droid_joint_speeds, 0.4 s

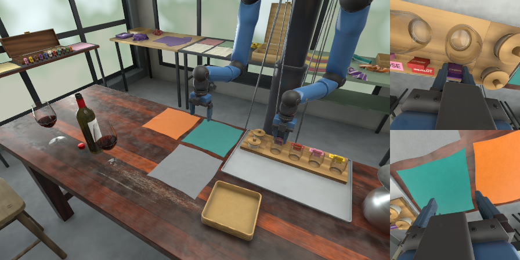R joints 5 3 105 0 -108 -5, 450 -250 125, 0 0 -100, 0 -100 0, 94. L joints -21 -17 112 0 -95 27, 312 129 52, 0 0 -100, 10 -99 0, 35. Torso joints 781. Base. Camera 1229 299 724, -65 -49 -59, -59 80 -1

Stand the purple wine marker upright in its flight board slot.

[0.00, 0.00, 0.00, 0.00, 0.00, 0.00, 0.00, 0.00, 0.00, -0.06, 0.00, 0.05, 0.00, 0.69, 0.000, 0.000, 0.000, 0.000]
